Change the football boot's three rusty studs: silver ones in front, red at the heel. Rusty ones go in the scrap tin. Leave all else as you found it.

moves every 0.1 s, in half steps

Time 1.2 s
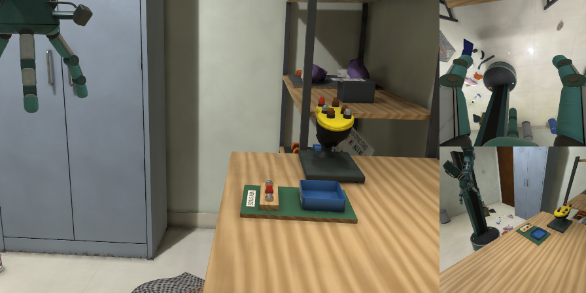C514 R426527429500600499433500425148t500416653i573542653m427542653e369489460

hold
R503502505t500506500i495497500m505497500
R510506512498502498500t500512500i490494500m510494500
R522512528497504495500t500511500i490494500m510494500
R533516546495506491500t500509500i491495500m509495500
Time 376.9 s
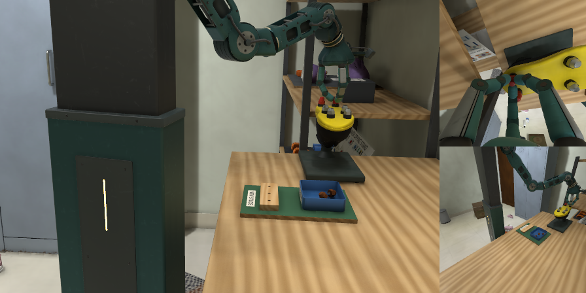C514 R584548580509599505422510438009t500486653i510506652m488507652e510509535

R502500501500494500500t500498500i501501500m499501500
R502500501496462498500t500498500i502501500m498501500
R500502500493420496500t500496500i503502500m497502500
R500500500491394496500i503502500
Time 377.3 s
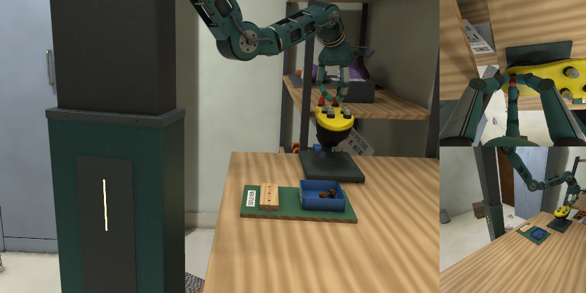C514 R585548580509600504442509419015t500484653i513507652m486508652e512508534

R500500500491388496500
R503500499490386493500
R503500499490388493500t500500499m501500500
R502498501491388496500
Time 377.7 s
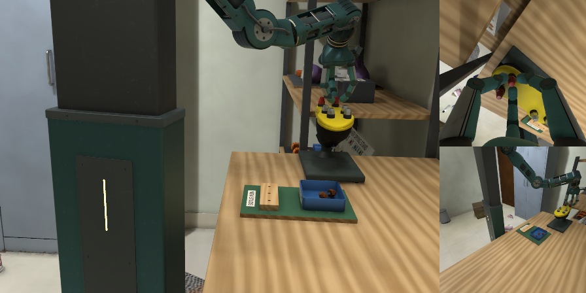C514 R585548580509599504517503401019t500482653i515509652m484509652e522500534

R499498502491388496500
R500498500491392496500i501500500
R500500500491400496500m499500500
R502498501493422496500
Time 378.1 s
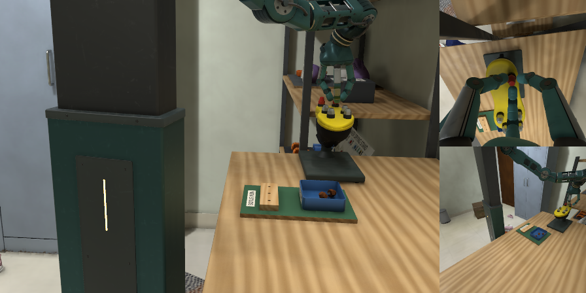C514 R585548580509599505580496440019t500482652i515509652m485509652e533484540

R497500501496458498500
R497500501498486499500
hold
hold
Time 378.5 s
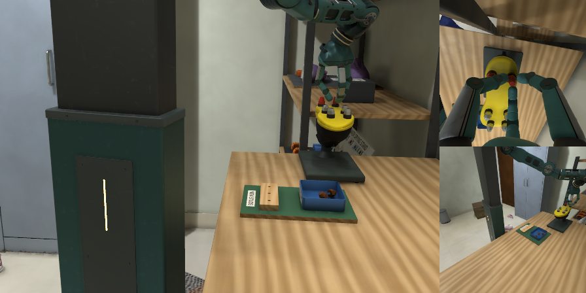C514 R585547580509599505590494456020t500482652i515509652m484509652e536478543

R500500500500502500500t500505500i496498500m504498500
R500502500500504500500
Rt500505500i496498500m504498500
R500500500500504500500t500500499i495497500m504498500
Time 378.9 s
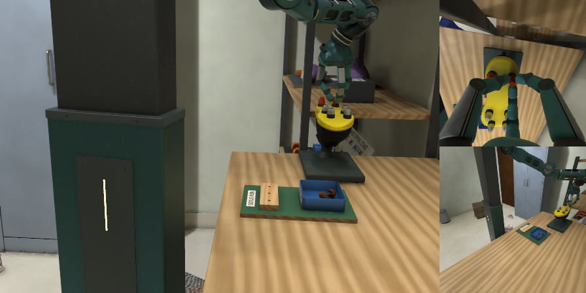C514 R585548580509599505589494455012t500486653i512507653m487507652e536478542

R501500498502504501500t500499500m504497500
R501502498502510501500t500501500i499500500m501499500
R500502500504542502500t500506498i495497497m505497497
R500502500507578504500t500511495i490494493m510494493
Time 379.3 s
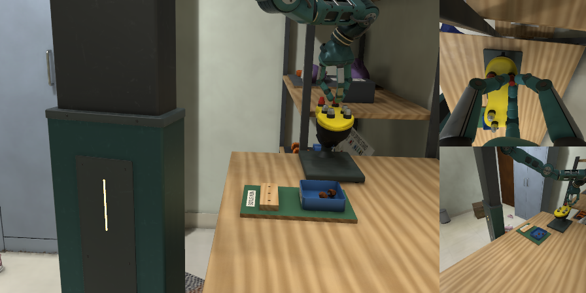C514 R585548580509599505583495444010t500485653i511506653m489507653e534482541

R500502500509602504500t500513493i487492491m513492491
R500502500511610505500t500512494
R500500500511612505500m512493493
R500500500511612505500
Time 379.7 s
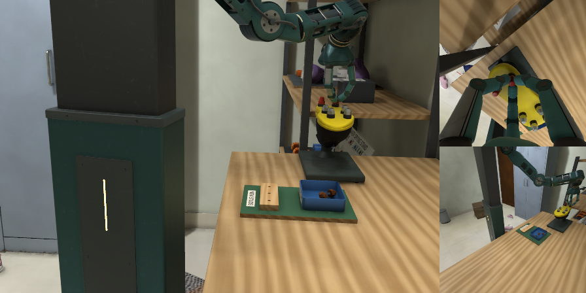C514 R585548580509600504523502403008t500486652i510506652m490506651e523498535

R499500502511612505500i489493493
R499500502512612504500
R501502503512612504500
R501502503509608504500
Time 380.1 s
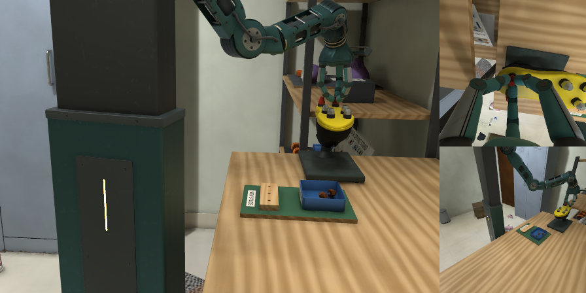C514 R584548580508600505447509416008t500486652i509505652m490506652e513507534

R503500504507576504500
R503500504504536500500i490492493m511492493
Ri490492493m511492493
Ri490492493m511492493
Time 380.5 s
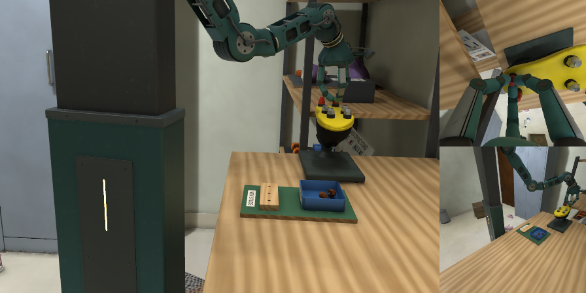C514 R584548580509599505421510439008t500487652i509505651m489506652e509509535

Rt500510495i491493494m510493494
Rt500504498i496497498m504497498
R504500502498496499500t500499500i501500500m499500500
hold
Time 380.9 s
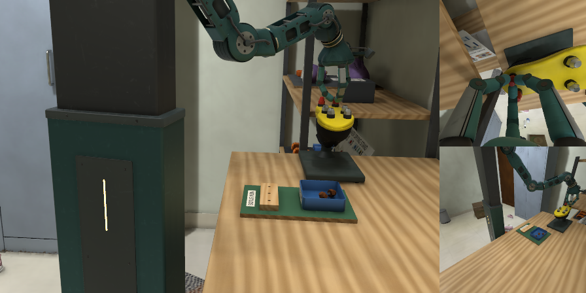C514 R584548580510599505422511438010t500486652i511506652m488507652e509509535

R502500501499492502500t500498500i501501500m499501500
R501500503496460500500t500497500i502501500m499501500
R500502500492422498500m499501499
R500502500491396496500i502501499m499501499
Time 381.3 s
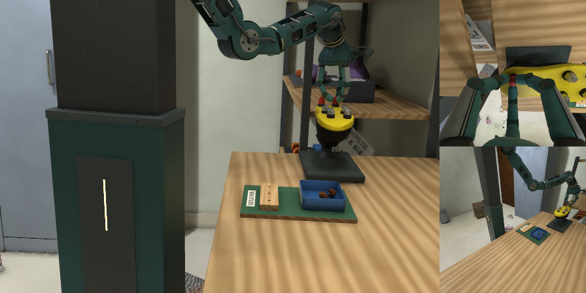C514 R585548580509600504448508415015t500483652i512507652m487508652e512508534

R501500498491390496500
R502498501492388494500i501501500
R500500500491390496500i502501501m499501501
R500500500491390496500
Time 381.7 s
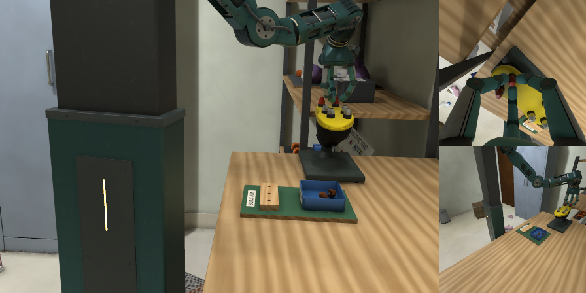C514 R584548580509599504524502403017t500483652i514508652m485508652e522500534

R502498501491392496500
R502498501495424497500
R500498500498466499500t500499500
R498500499i501501500
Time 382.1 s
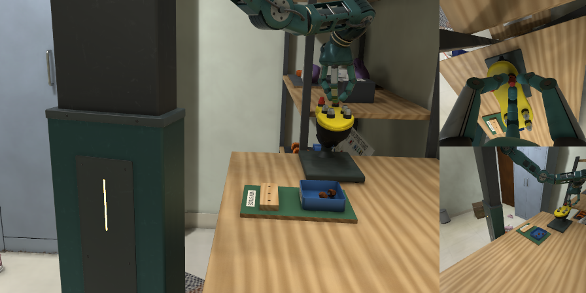C514 R585548580509599505563499422018t500482652i515508652m485509652e530490538

hold
hold
hold
Rt500504500i497498500m504498500
R500502500498502499500t500505500
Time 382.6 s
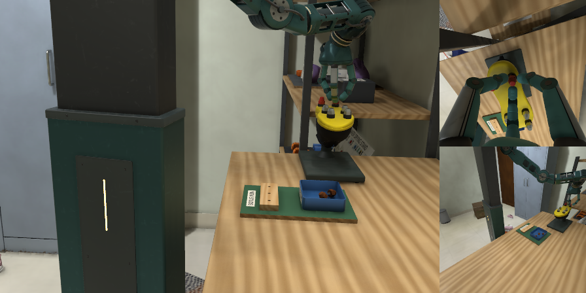C514 R585548580509599505563499422018t500482652i515509652m485509652e530490538

R500502500500504500500m504498500
R500502500500504500500t500505500i496498500m504497500
R500500500500504500500t500499500m501500500
R500502500500510500500i496498501
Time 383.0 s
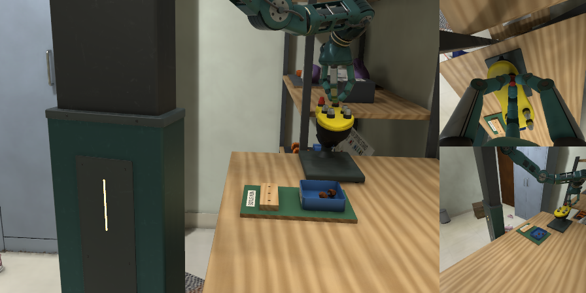C514 R584548580509599505561498421011t500486653i512507652m488507653e529490538

R502502501504546502500t500504499i498499499m504498498
R500502500507584504500t500509497i494496496m510494495
R498502499511604505500t500513495i490494493m515491492
R498502499512610504500t500513494i489493493m516490491
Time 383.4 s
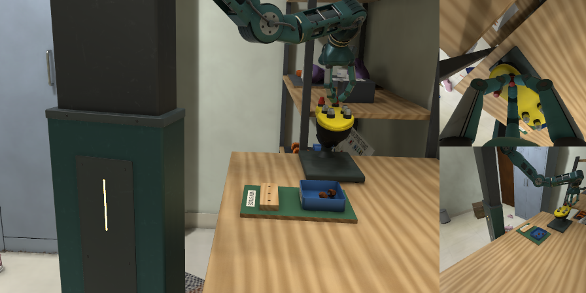C514 R585548580509600504517503402009t500486653i510506652m489507653e522499535

R500502500511610505500m515491491
R499502502509610504500
R499500502509610504500
R501500503510604503500
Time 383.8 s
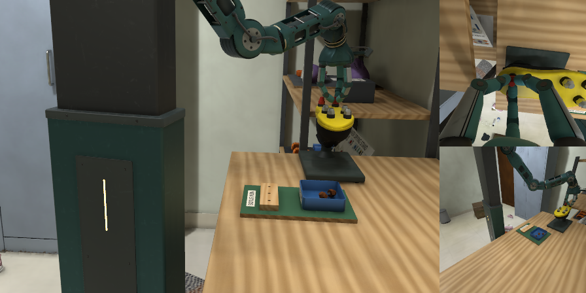C514 R584548580508600504443508418008t500487653i510506651m489506653e512507534

R501500503508568502500
hold
Rm514490492
Rt500511494i491495494m513491492
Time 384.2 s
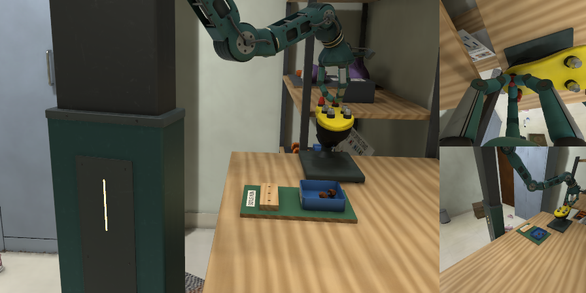C514 R584548580509599505422510439008t500487653i510506651m489506653e510509535

Rt500509495i493496495m510493494
Rt500503499i498499499m504497498
R502500501498496499500t500499500i500500501m499500500
R502498501t500499500i501500500
R502500501498488499500t500498500i501501500m499501500
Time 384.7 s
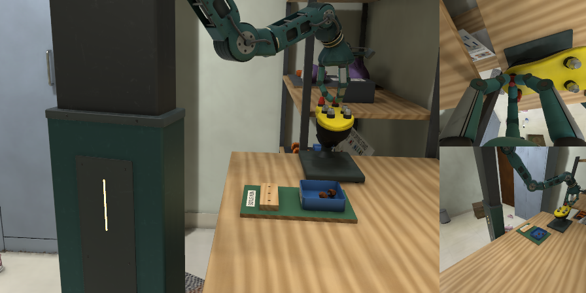C514 R584548580509599505422510438011t500485653i511506652m487507653e510509535

R502500501496454498500t500498500i502501500m498501500
R500500500493414496500t500496500i503502500m497502499
R500500500491392496500i503502500
R500502500491388496500i501501500m497502500
